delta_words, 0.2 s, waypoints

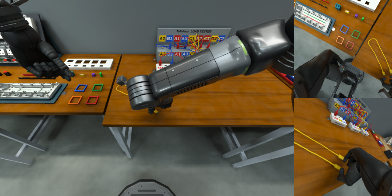R 42 391 275, 0 100 1, 62 -1 78, 11, tips 18 29 106, 18 65 108, 6 44 74, -10 40 66, -21 39 60. L -249 214 275, 64 70 -30, 64 -71 -30, 10, tips 15 -29 124, 15 -65 126, 6 -43 74, -10 -40 66, -22 -39 60. Base. Head 0 36. Camera 426, 0 76 65, 100 0 0

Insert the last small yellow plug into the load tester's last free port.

R left 1 down 18 away 1 tipnear 1 close 1t500500500i500500500m500500500l500500500 L right 0 close 1t500500500i500500500m500500500r500500500l500499500 B500500500 E499500
